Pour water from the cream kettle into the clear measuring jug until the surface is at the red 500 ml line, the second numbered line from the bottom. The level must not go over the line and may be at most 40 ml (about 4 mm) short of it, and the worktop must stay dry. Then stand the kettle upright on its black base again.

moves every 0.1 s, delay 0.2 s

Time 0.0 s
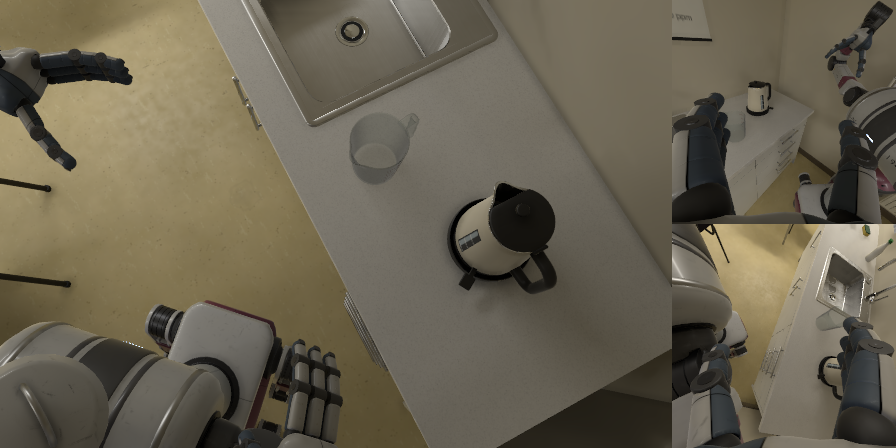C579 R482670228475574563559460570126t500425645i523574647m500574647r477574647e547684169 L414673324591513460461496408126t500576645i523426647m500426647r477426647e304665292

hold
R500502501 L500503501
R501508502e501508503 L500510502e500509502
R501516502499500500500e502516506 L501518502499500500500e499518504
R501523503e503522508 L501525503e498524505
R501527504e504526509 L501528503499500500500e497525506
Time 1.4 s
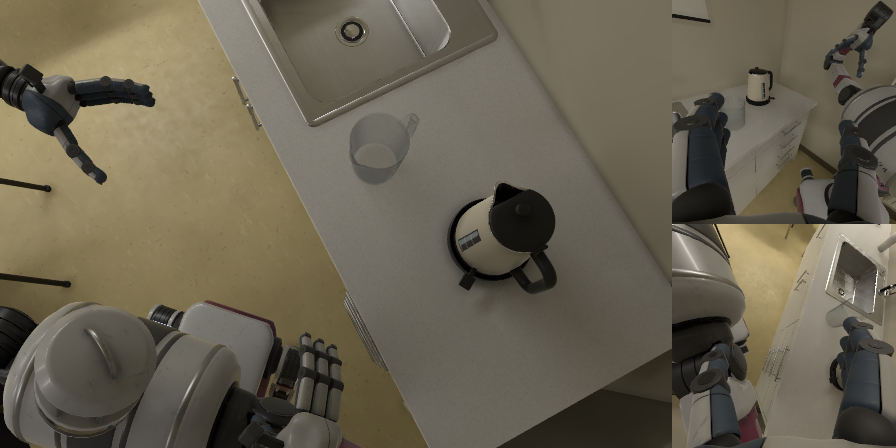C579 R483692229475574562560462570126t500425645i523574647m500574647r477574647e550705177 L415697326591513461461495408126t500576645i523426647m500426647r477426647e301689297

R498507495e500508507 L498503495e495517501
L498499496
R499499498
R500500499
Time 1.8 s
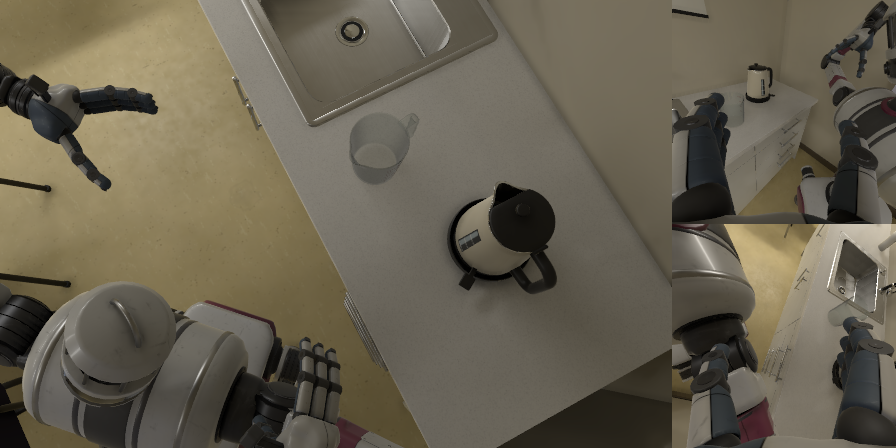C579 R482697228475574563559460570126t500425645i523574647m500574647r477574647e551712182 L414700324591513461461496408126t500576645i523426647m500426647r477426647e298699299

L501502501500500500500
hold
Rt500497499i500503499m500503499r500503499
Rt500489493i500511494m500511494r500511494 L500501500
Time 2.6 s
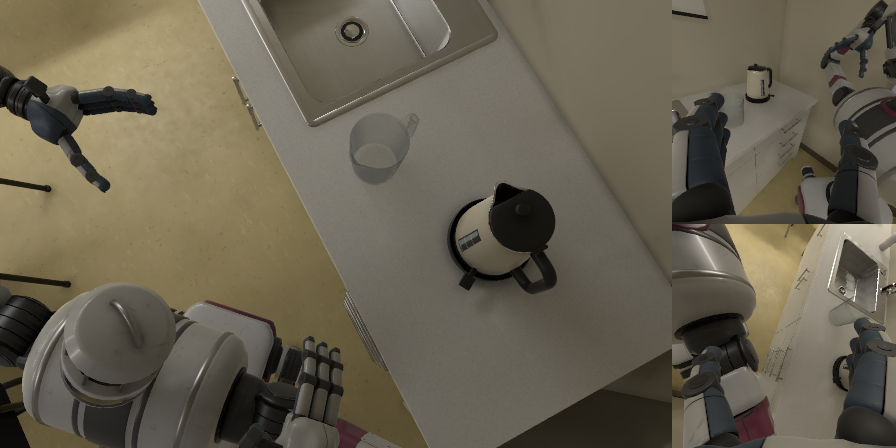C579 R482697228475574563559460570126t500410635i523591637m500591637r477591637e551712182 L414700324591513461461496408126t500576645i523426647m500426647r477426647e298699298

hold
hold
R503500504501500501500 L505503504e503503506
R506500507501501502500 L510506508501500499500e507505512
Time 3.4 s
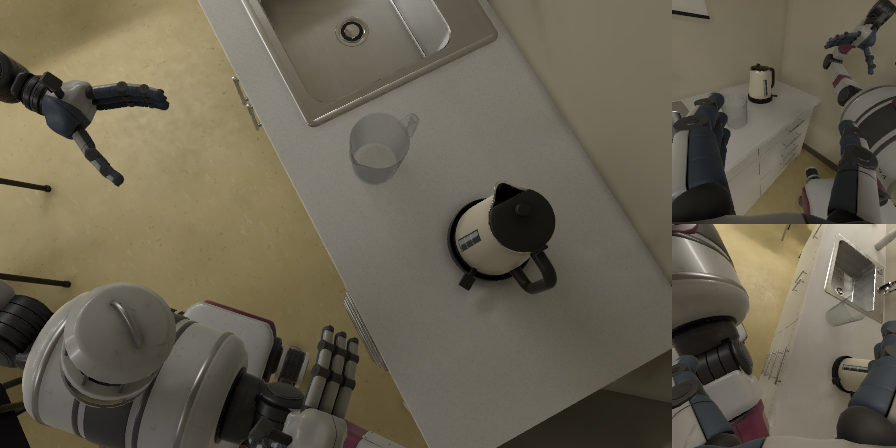C579 R486697233474572565563462567126t500398625i523601629m500601629r477601629e552715183 L421704329591513461461498408126t500576645i523426647m500426647r477426647e303701306

R526502529504507508500 L540523530502498498500
R528504529504508508500 L540523531502497498500
R530506528504508508500 L540522530502497498500
R530508525505508508500 L539522530502497498500
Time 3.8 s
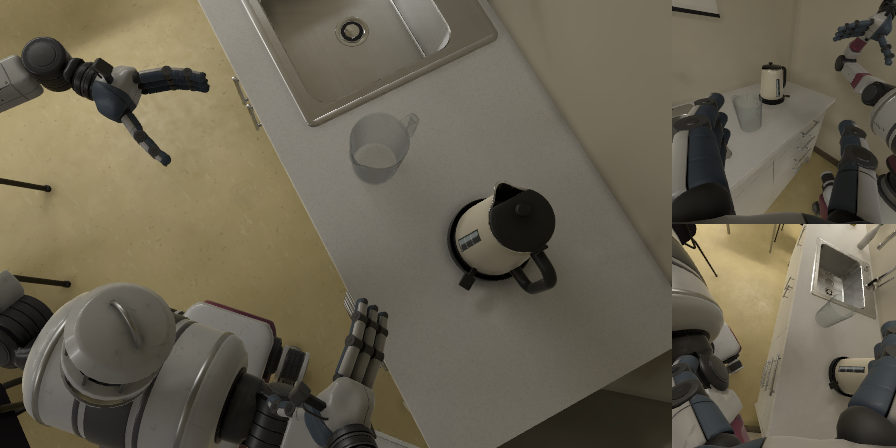C579 R496697245474565571573466559126t500398625i523601629m500601629r477601629e555724186 L438713342593511464463502407126t500576645i523426647m500426647r477426647e318702318

R528509522504508508500 L538522529502498497500
R525509518504507507500 L536521527502498498500
R521508514503505505500 L530517523502497498500
R517507510503504504500 L525513519
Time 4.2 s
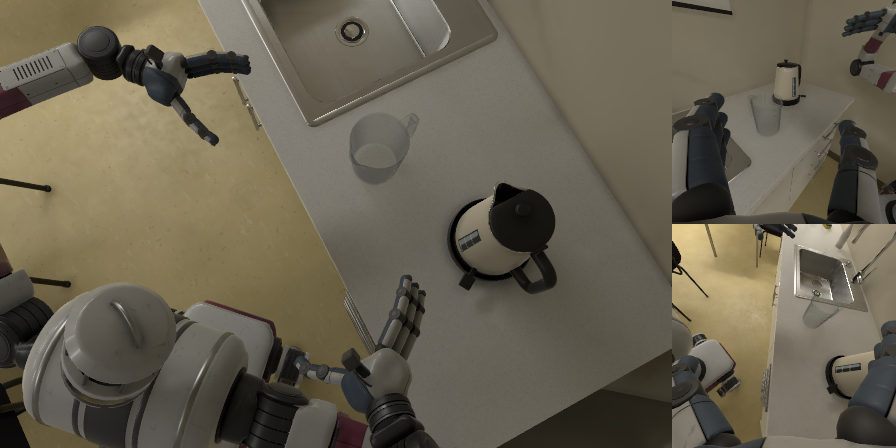C579 R507700254474559577582471550126t500398625i523601629m500601629r477601629e556733187 L453722352593509466465505406126t500576645i523426647m500426647r477426647e331705326

R512505507502503503500 L517509514501498499500
R508504505501503502500 L511507509
R504502502 L505503504
R501501500 L502501501
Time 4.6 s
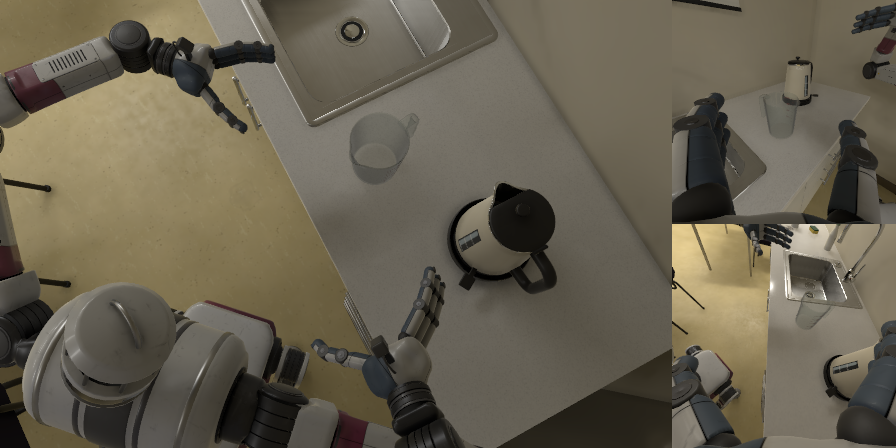C579 R514703258475554580586475544126t500398625i523601629m500601629r477601629e556742188 L463727360594508468468508406126t500576645i523426647m500426647r477426647e344711331

hold
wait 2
R500501501
R502502503500499502500
R504503506501498504500
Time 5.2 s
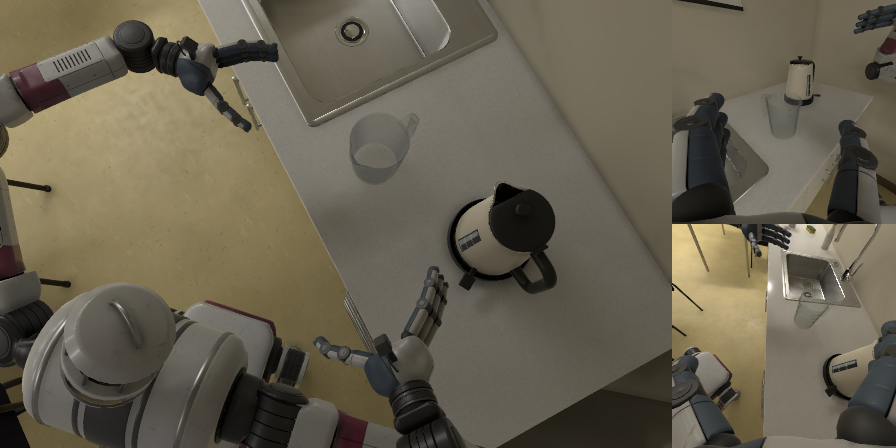C579 R515703258476554580587475543126t500398625i523601629m500601629r477601629e556743188 L463727360595508469468508406126t500576645i523426647m500426647r477426647e345711332

R506505509502498505500e498513497
R509508511502498507500e496516493
R512510512502498508500e495519492
R515512513503499509500e492520487
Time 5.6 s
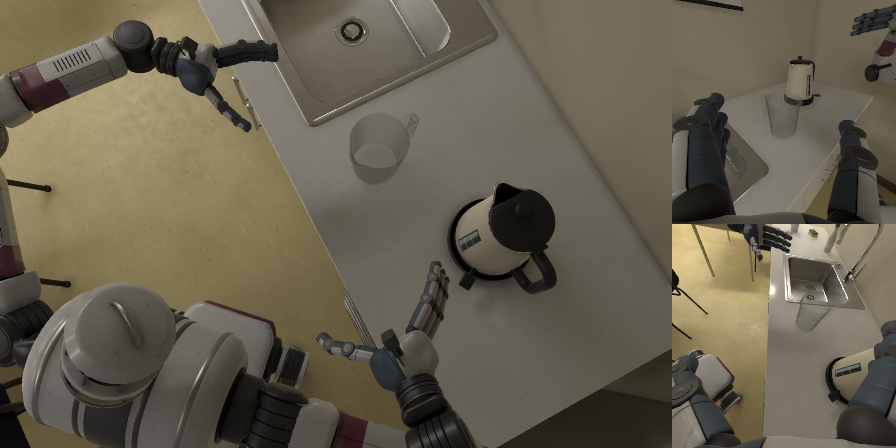C579 R516705261470551581587479545126t500398625i523601629m500601629r477601629e555748187 L463727360595508469468508406126t500576645i523426647m500426647r477426647e345711332

R519515513504501510500e489522484
R523517511504503510500e487522480
R527519510504505509500e485519476
R530521508503507508500e483515473
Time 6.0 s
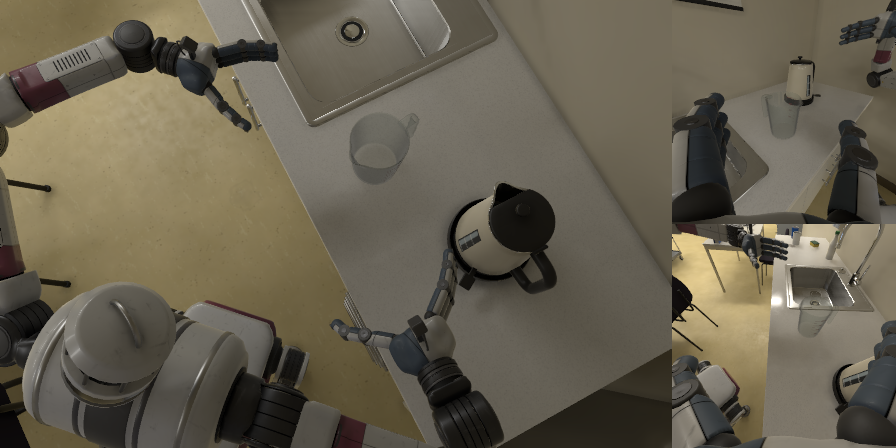C579 R523710267463543583589489545126t500398625i523601629m500601629r477601629e551756181 L463727360595508469468508406126t500576645i523426647m500426647r477426647e345711331

R531522503503508507500e480512469
R532523499502510506500e479508468
R533523497501511504500e479503468
R531521495501511502500e480498471
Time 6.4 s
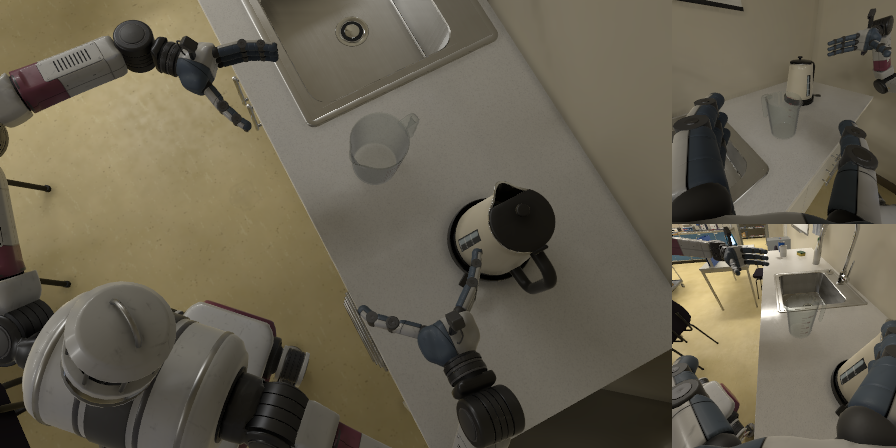C579 R536719269467535588593498536126t500398625i523601629m500601629r477601629e543761168 L463727360595508469468508406126t500576645i523426647m500426647r477426647e345711331

R528518492500510500500e482495474
R524515490499509500500e484494478
R520513491499508499500e486494483
R514510493499506499500e489495486
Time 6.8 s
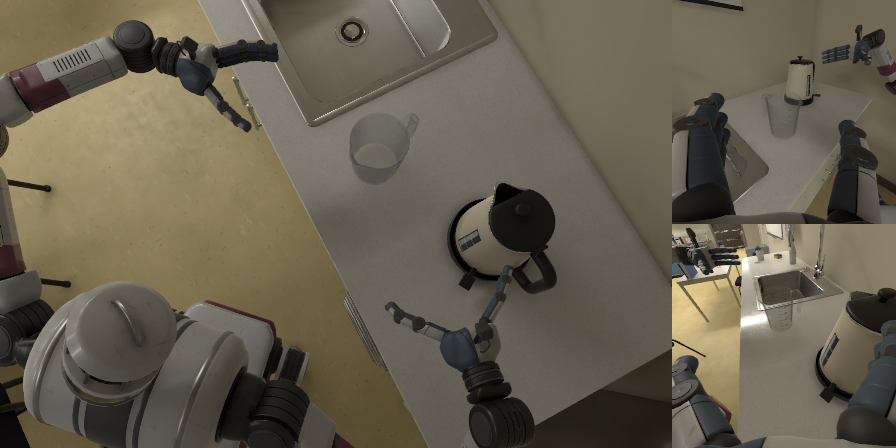C579 R549727267480533592598501521126t500398625i523601629m500601629r477601629e535760157 L463727360595508469468508406126t500576645i523426647m500426647r477426647e345711332

R509506496499504499500e494495492
hold
hold
hold
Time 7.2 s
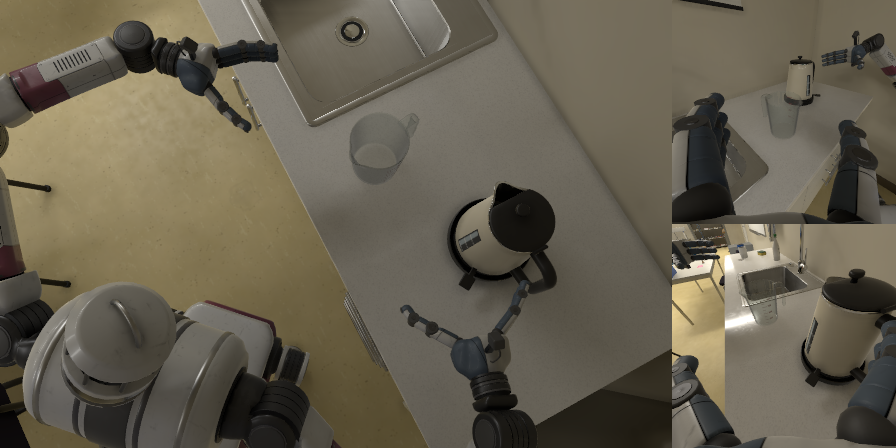C579 R555731265487535593599500514126t500398625i523601629m500601629r477601629e532758154 L463727361595508469468508406126t500576645i523426647m500426647r477426647e345711331

hold
R501503502502501500500
R501507503504503500500
R503513507507505500500
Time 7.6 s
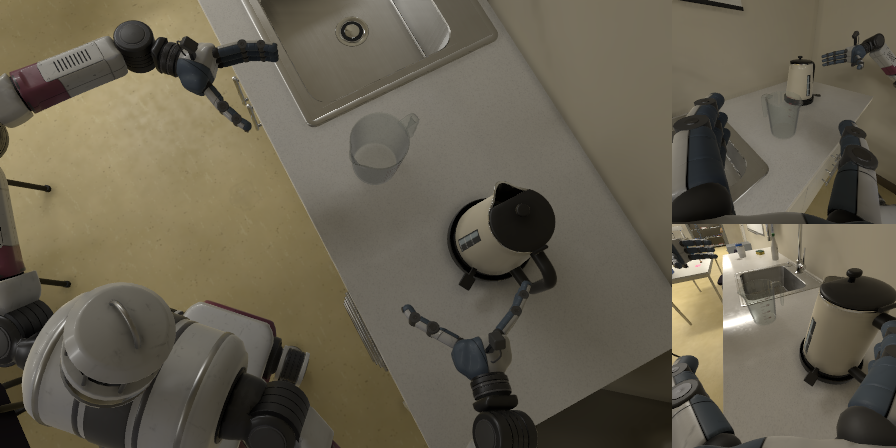C579 R555731265487534593599500513126t500398625i523601629m500601629r477601629e532759153 L463727361595508469468508406126t500576645i523426647m500426647r477426647e345711331

R504517510509507500500
R505520512511508501500
R505522513512509501500
R506523514512510500500
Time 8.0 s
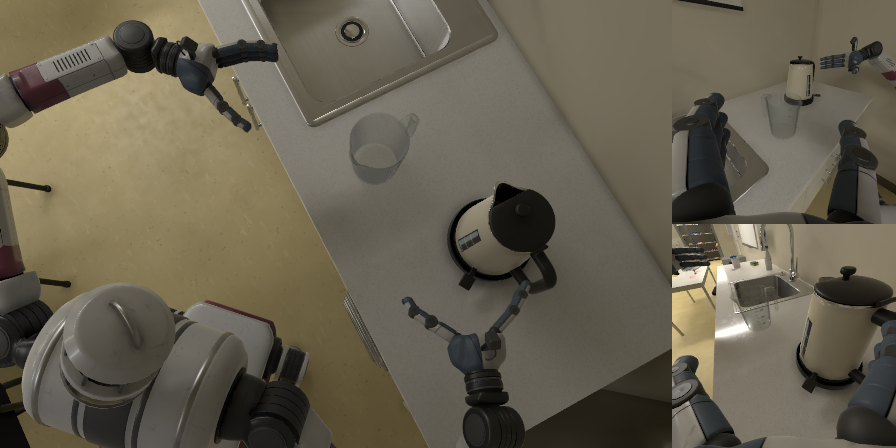C579 R557737268495524597600499505126t500398625i523601629m500601629r477601629e526765151 L463727360595508469468508406126t500576645i523426647m500426647r477426647e345711331

R507521515511511500500
R510516517509512500500
R512511519507512499500
R514507520505510499500
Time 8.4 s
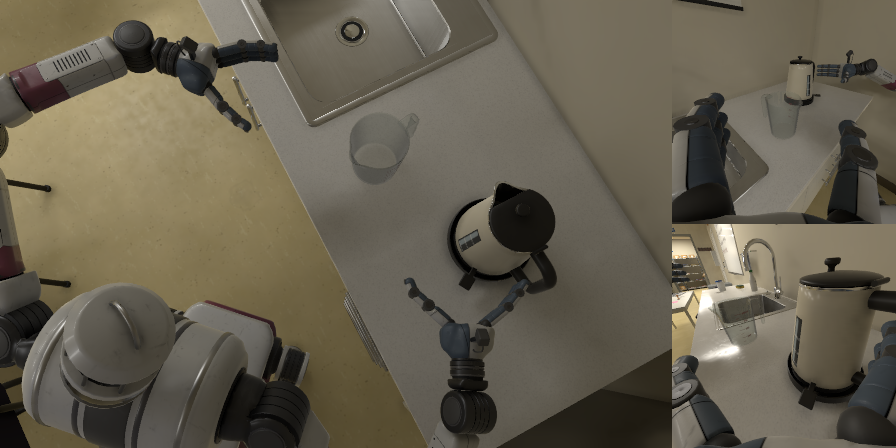C579 R560745274510507599599500490126t500398625i523601629m500601629r477601629e522770150 L463727360595508469468508406126t500576645i523426647m500426647r477426647e345711331

R515504520503508499500
R517501519501505500500e518501516
R520500517e518499516
R520500517500501500500e519494517
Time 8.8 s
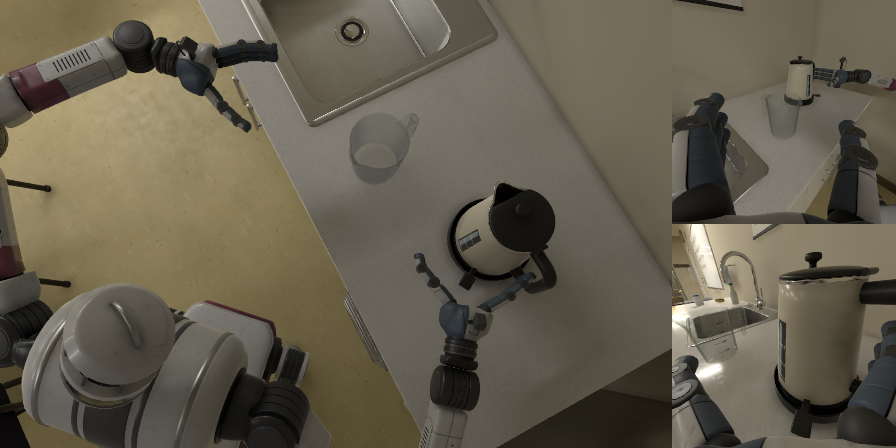C579 R566748283523500597597500477126t500398625i523601629m500601629r477601629e529766154 L463727360595508469468508406126t500576645i523426647m500426647r477426647e345711332

R520499517
R520500516
R519500515
R516500513
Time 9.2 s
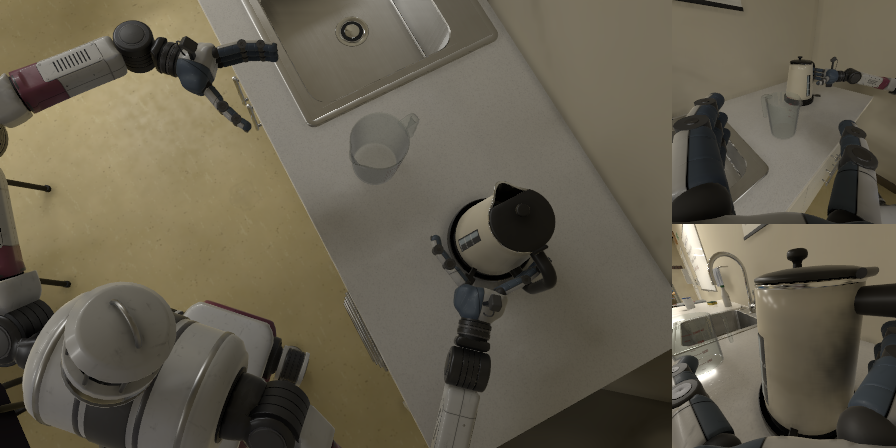C579 R575748291524500597597500476126t500398625i523601629m500601629r477601629e537762161 L463727360595508469468508406126t500576645i523426647m500426647r477426647e345711332

R513500510t500503503i500495503m500495503r500495503
R510500507t500511510i500487508m500487508r500487508
R507500506i500487508m500487508r500487508
R504500503t500511509i500495503m500495503r500495503
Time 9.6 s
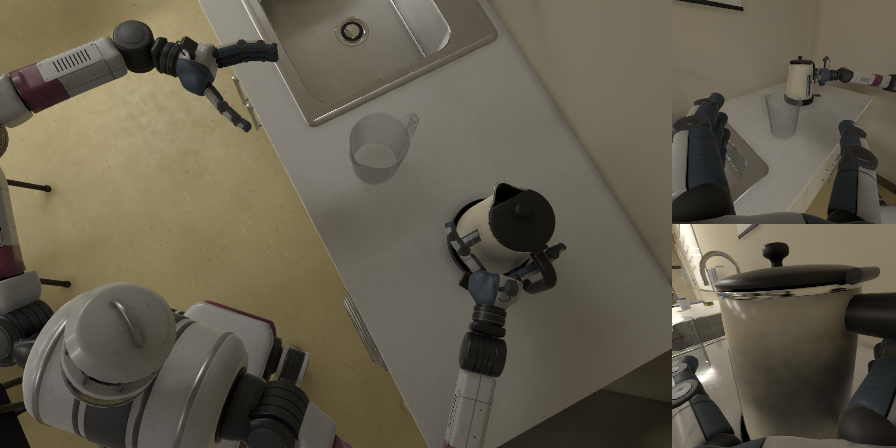C579 R581748296524500597597500476126t500399626i523599631m500599631r477599631e542759165 L463727360595508469468508406126t500576645i523426647m500426647r477426647e345711332

Rt500505504i500496503m500496503r500496503
Rt500499500i500499500m500499500r500499500
Rt500505503i500495503m500495503r500495503
Rt500503503i500496503m500496503r500496503
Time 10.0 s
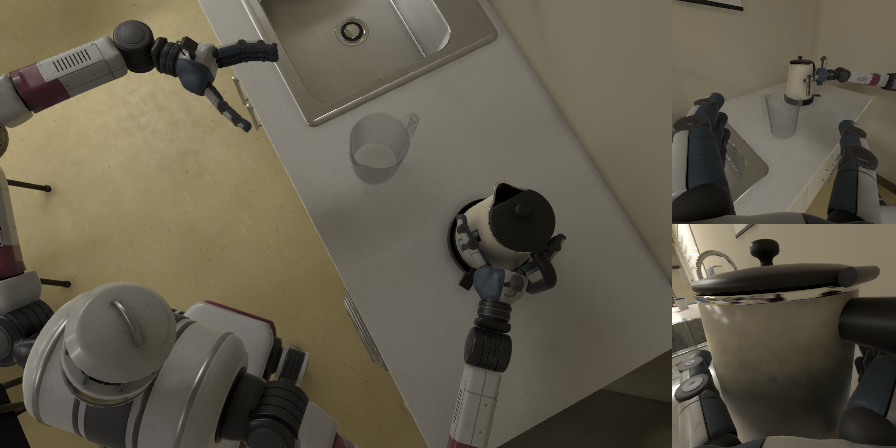C579 R582748297524500597597500476126t500409635i523590637m500590637r477590637e543759166 L463727360595508469468508406126t500576645i523426647m500426647r477426647e345711332

R500499499t500506505
Rt500505504i500496503m500496503r500496503
R500500500t500510506i500495503m500495503r500495503
Rt500511506i500495503m500495503r500495503
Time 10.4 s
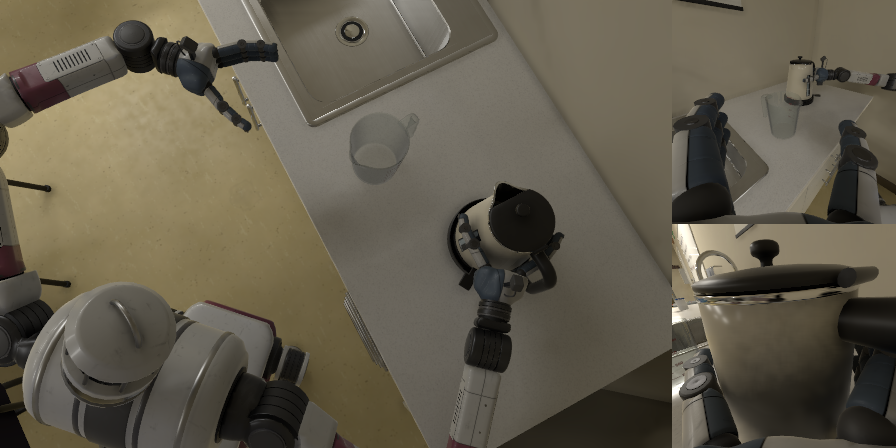C579 R582747297524500597597500476126t500412638i523586640m500586640r477586640e542758166 L463727360595508469468508406126t500576645i523426647m500426647r477426647e345711332

Ri500495503m500495503r500495503
Rt500501501i500496503m500496503r500496503
Rt500499499i500496502m500496502r500496502
Ri500495502m500495502r500501499
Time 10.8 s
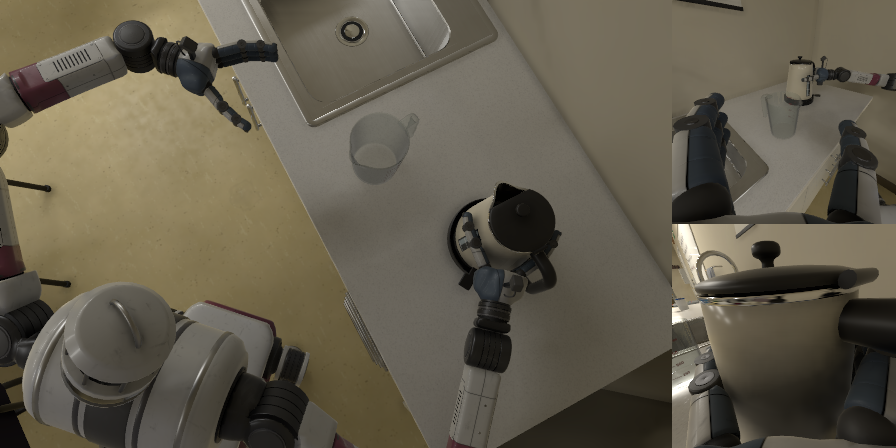C579 R582747297524500597597500476126t500420643i523580643m500580643r477580643e542759166 L463727360595508469468508406126t500576645i523426647m500426647r477426647e345711332

Ri500495503m500495503r500501499
Ri500497502m500497502
Ri500497501m500502499
Ri500495501
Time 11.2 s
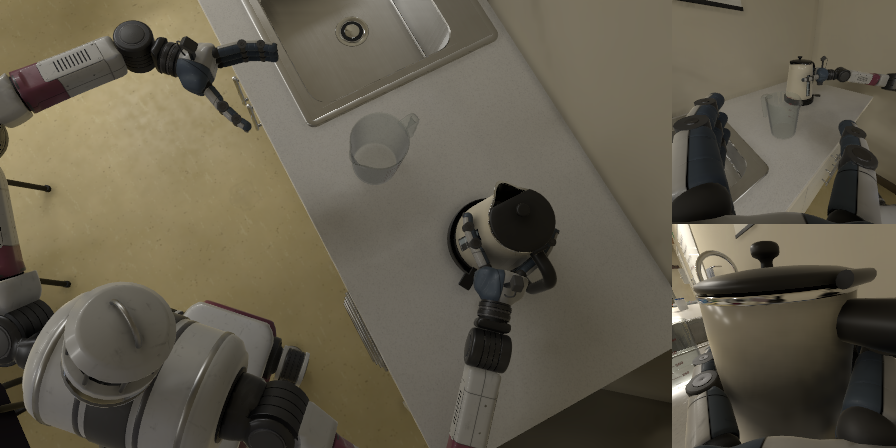C579 R583747297524500597597500476126t500418641i523575646m500576645r477580643e542759166 L463727360595508469468508406126t500576645i523426647m500426647r477426647e345711332

Ri500494500
Ri500495500
Rt500506503i500498501m500498501r500498501
Rt500518507i500492503m500492503r500492503
Rt500530509i500485504m500485505r500486505
Rt500530508i500481505m500484505r500486505
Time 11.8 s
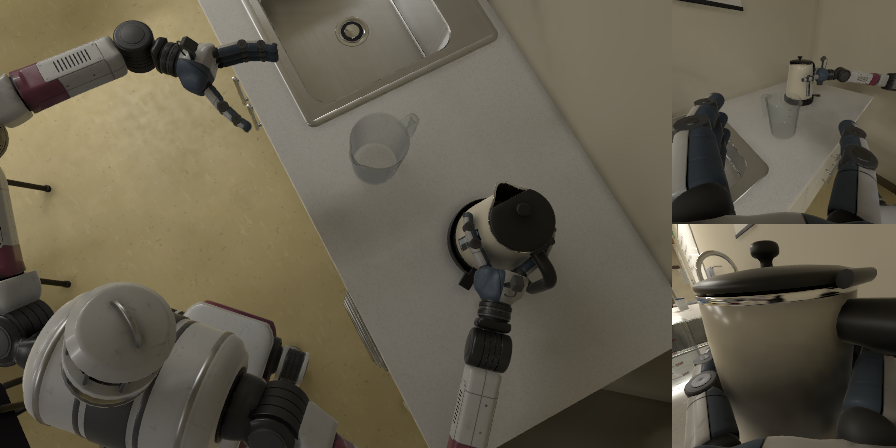C579 R583747297524500597597500476126t500420642i523570646m500577645r477580643e543758166 L463727360595508469468508406126t500576645i523426647m500426647r477426647e345711332

Rt500530507i500475503m500481506r500483506
R501500500i500474503
R501499500
R500499499i500476504
hold
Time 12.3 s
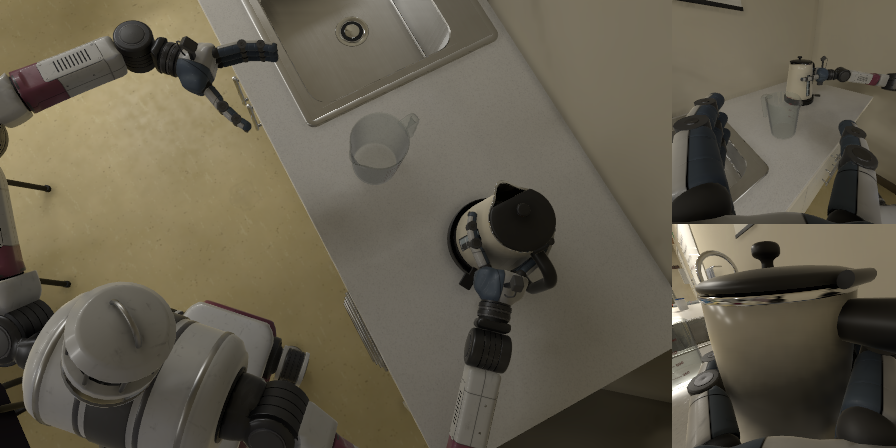C579 R583747297524501597597500476126t500427645i523569647m500572646r477575645e542758166 L463727360595508469468508406126t500576645i523426647m500426647r477426647e345711332

R499498499
hold
R499497498
hold
Re500496498
R499496499t500528507i500475504
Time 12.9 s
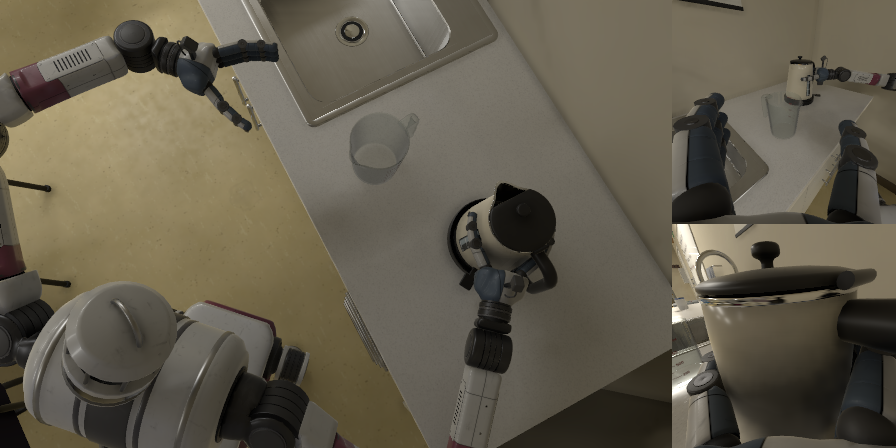C579 R583747297524501597597500476126t500427645i523569647m500573646r477575645e542758166 L463727361595508469468508406126t500576645i523426647m500426647r477426647e345711332

hold
R499496499
R499495499
R499495498
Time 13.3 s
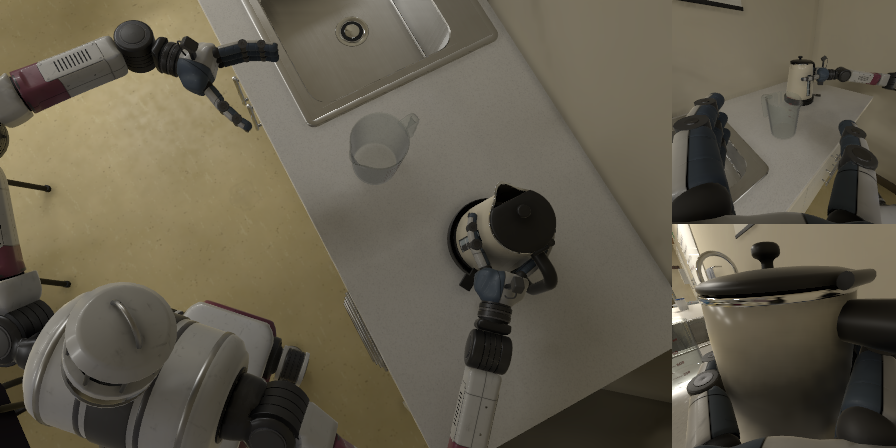C579 R583747296524500597597500476126t500427645i523569647m500573646r477575645e542757165 L463727361595508469468508406126t500576645i523426647m500426647r477426647e345711331

hold
R499496499t500527507i500474504
hold
R499494499
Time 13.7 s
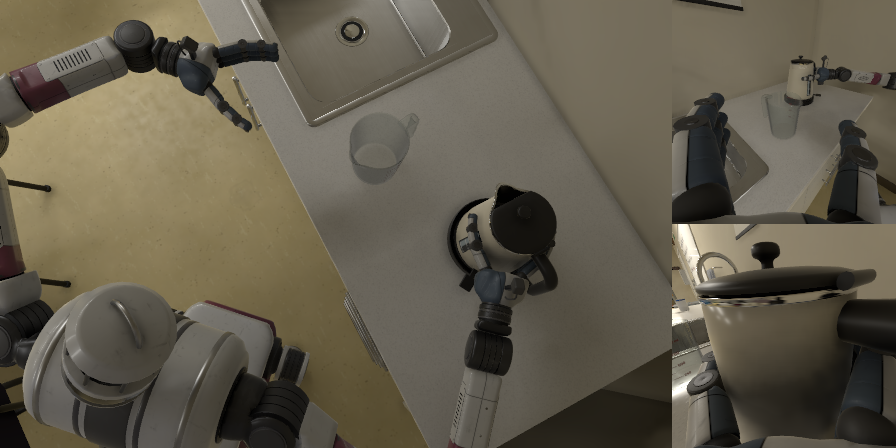C579 R583747296524500597597501476126t500427645i523569647m500573646r477575645e542757165 L463727361595508469468508406126t500576645i523426647m500426647r477426647e345711331

R499492499
R499488500
R499483500
R499479500
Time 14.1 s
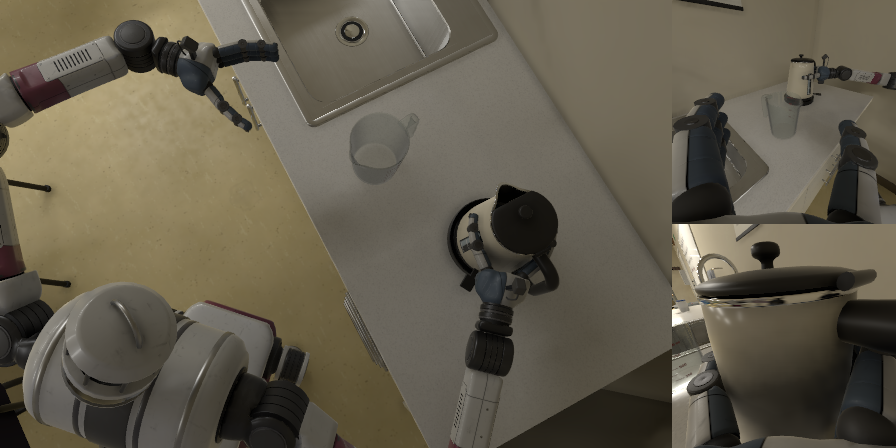C579 R583744296524500597597501476126t500427645i523569647m500572646r477575645e542757165 L463727361595508469468508406126t500576645i523426647m500426647r477426647e345711331

R499477499
R499479500499500499500
R499484500t500526507i500473504
R499490500
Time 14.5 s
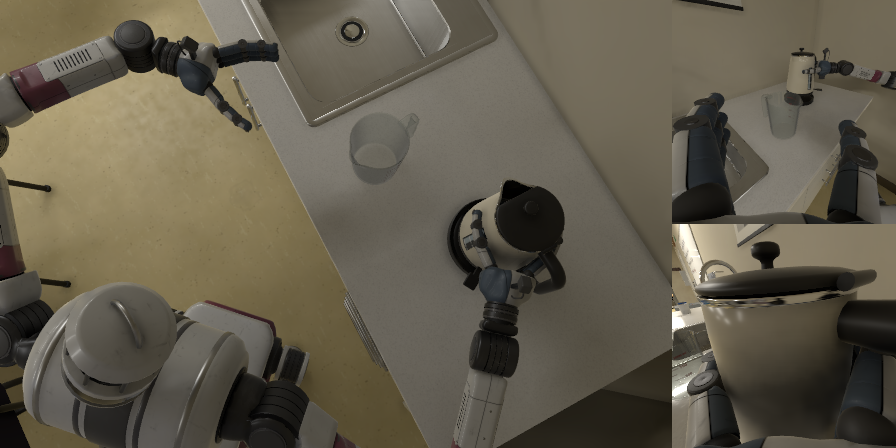C579 R582737296524500597597500476126t500427645i523569647m500572646r477575645e543756166 L463727361595508469468508406126t500576645i523426647m500426647r477426647e345711331

R499494499
hold
hold
hold
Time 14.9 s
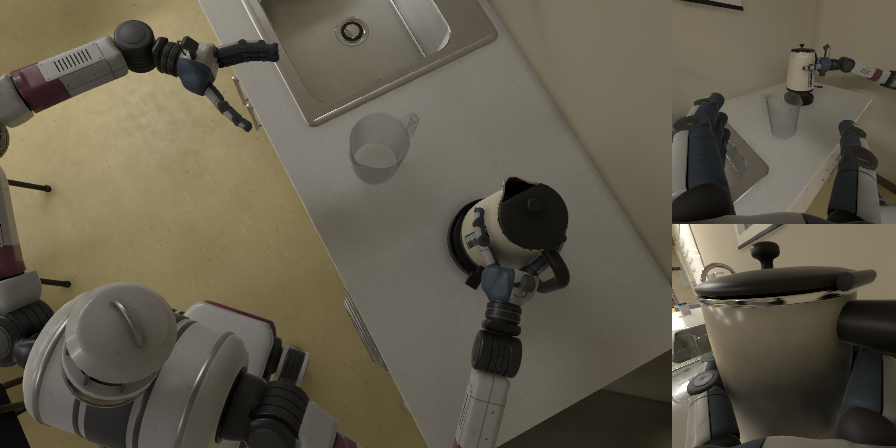C579 R582734296524500597597500476126t500426645i523568647m500572647r477575645e544756166 L463727361595508469468508406126t500576645i523426647m500426647r477426647e345711331

hold
hold
Rt500525507i500472504r500485505
R498497499
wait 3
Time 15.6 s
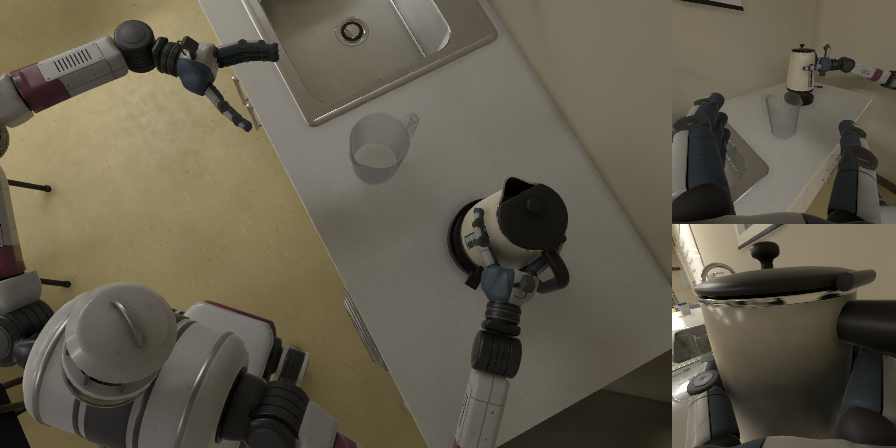C579 R582735296524500597597500476126t500426645i523568647m500572647r477575645e544756166 L463727361595509469468508406126t500576645i523426647m500426647r477426647e345711331

R497494502499499499500
R494492504498497498500
R490491507497495497500
R488490510496494497500
R486490512495492496500
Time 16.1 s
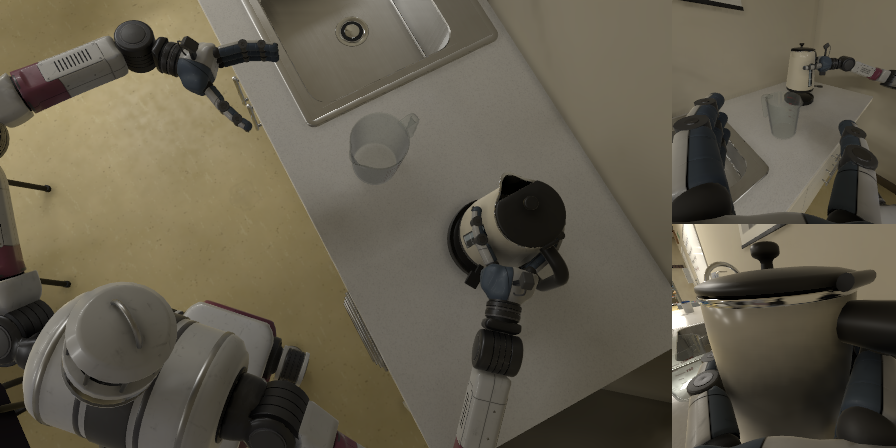C579 R580733297520502598598498480126t500426645i523568647m500572647r477574645e545754167 L463727361595508469468508406126t500576645i523426647m500426647r477426647e345711331

R484493514494491495500t500524507i500471504r500486505
R482496514493489494500
R482499514493488494500
R482501514493488494500
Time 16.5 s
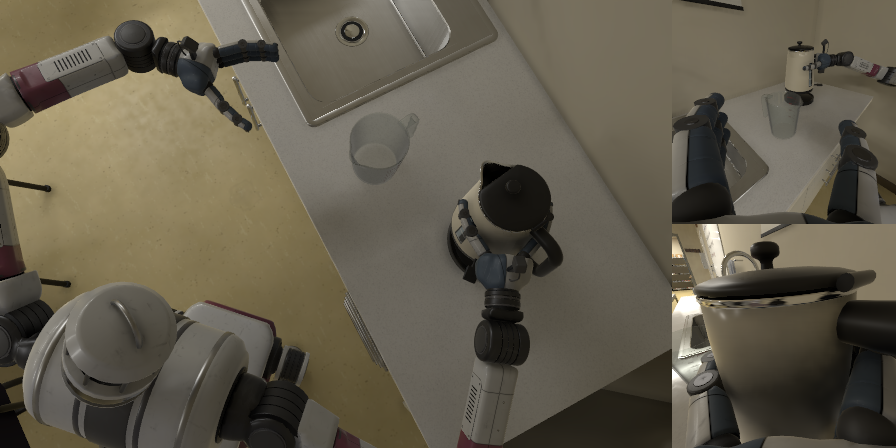C579 R574732303508509599599490493126t500426645i523568647m500572647r477574645e549751172 L463727361595508469468508406126t500576645i523426647m500426647r477426647e345711331

R483502513493489494500
R482503513493488494500
R482502513493488493500
R482501513492490492500
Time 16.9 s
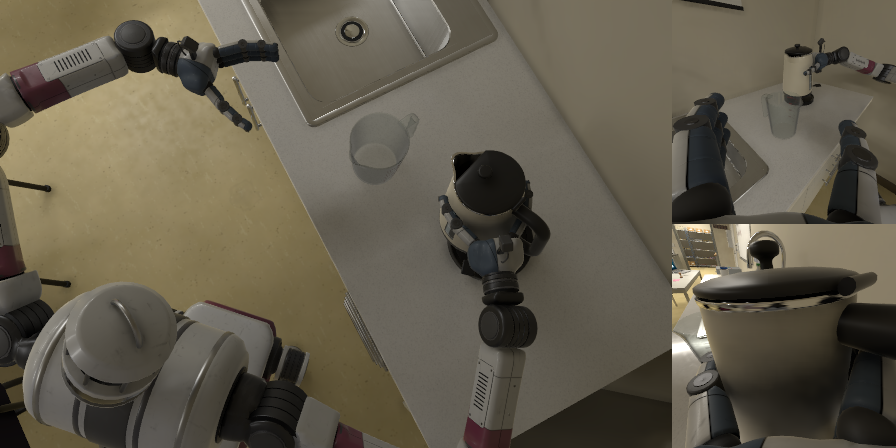C579 R566734309491518598598483512126t500425645i523568647m500571647r477573646e552747179 L463727361595508469468508406126t500576645i523426647m500426647r477426647e345711331

R483499512491492490500i500471504m500485505r500489504
R483496511491494489500
R485493510491497488500t500525507m500487504r500492503
R485492509491498487500
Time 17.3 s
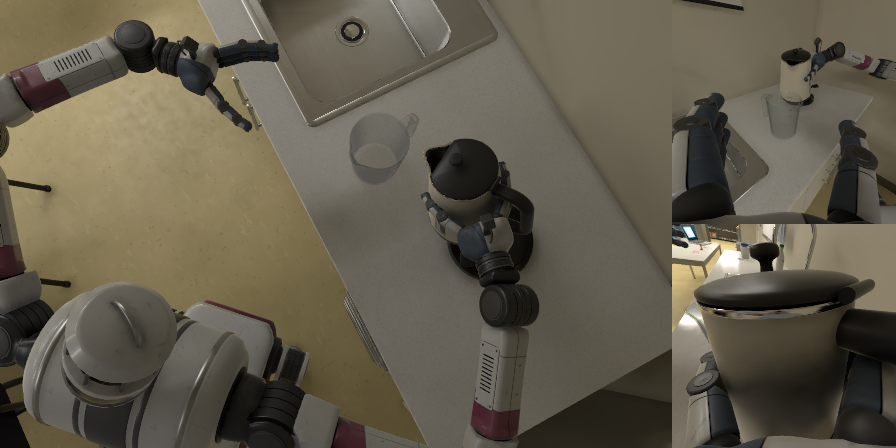C579 R559735315482530594593475526126t500425644i523567647m500570648r477571647e555742184 L463727361595508469468508406126t500576645i523426647m500426647r477426647e345711331

R486491508491499487500
R487490507491500487500
R487490506491500486500
R489491505491500486500
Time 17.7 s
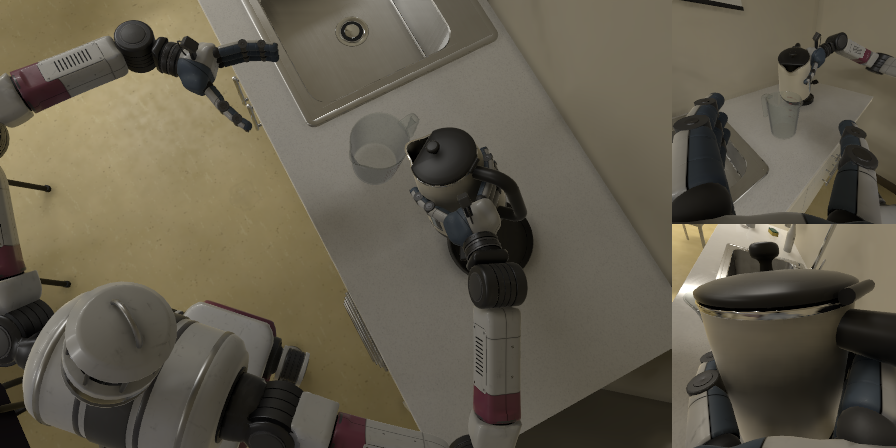C579 R554734319486544589587464532126t500424644i523566648m500570648r477571647e557735191 L463727361595508469468508406126t500576645i523426647m500426647r477426647e345711331

R491491505492500486500t500525507m500488503r500493502
R492492504492500487500
R493493502493500488500
R494494501494500490500
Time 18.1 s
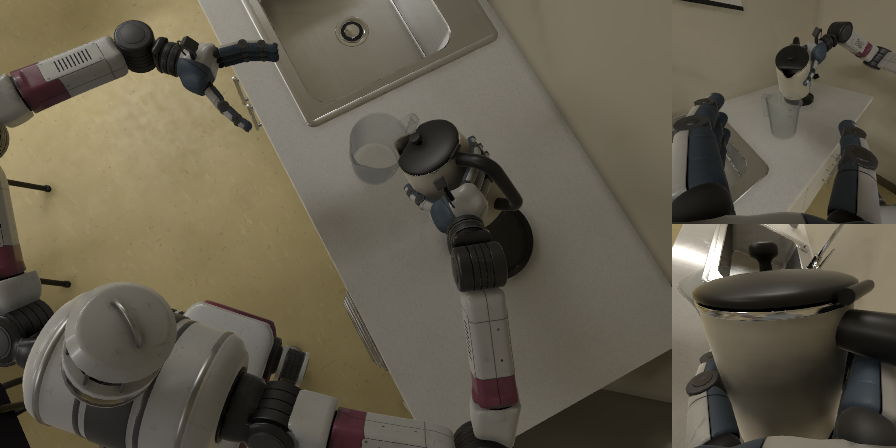C579 R550732322495556583580452537126t500424644i523566648m500569648r477571647e558728198 L463727361595508469468508406126t500576645i523426647m500426647r477426647e345711331

R495494501495500492500m500490503r500495501
R496495500496500494500
R497496500497500495500
R498496499
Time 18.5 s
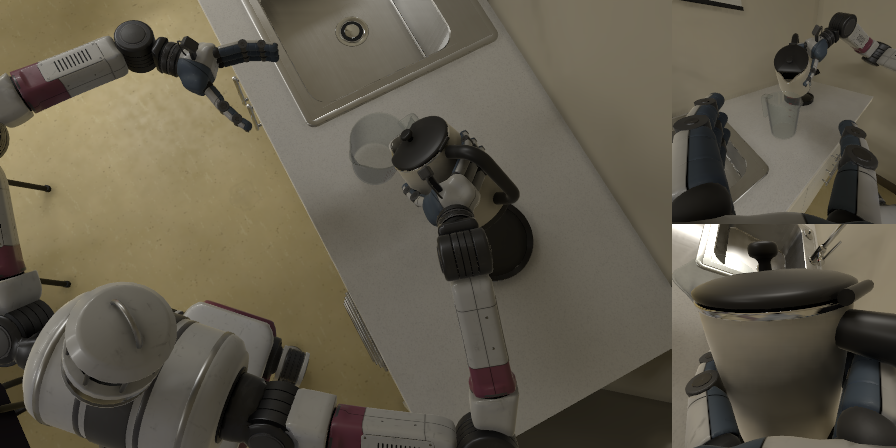C579 R548731323501562579574447541126t500424644i523566648m500569648r477570647e558722203 L463727361595508469468508406126t500576645i523426647m500426647r477426647e345711331

R499496499498500497500
R499496498
hold
hold
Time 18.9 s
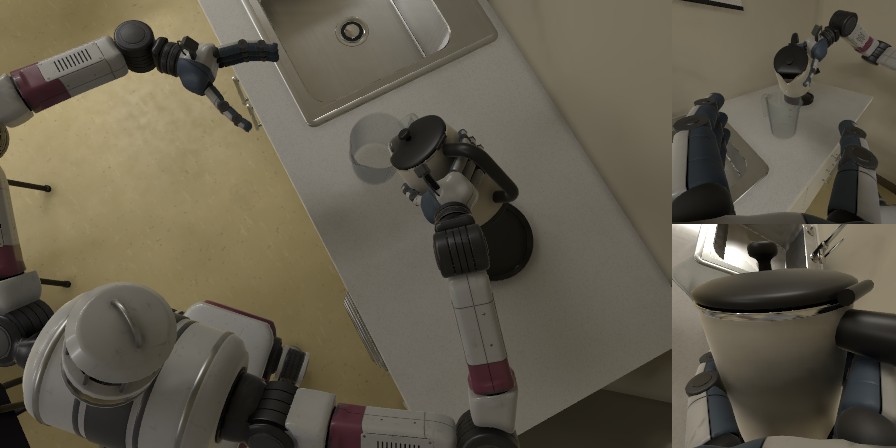C579 R547731323503563577573446542126t500424644i523566648m500569648r477570647e558721204 L463727361595508469468508406126t500576645i523426647m500426647r477426647e345711331

R499495499499500497500i500472503r500497501
R499495499498501495500
R498494500497501493500
R498493500496501492500
R497493501495501491500
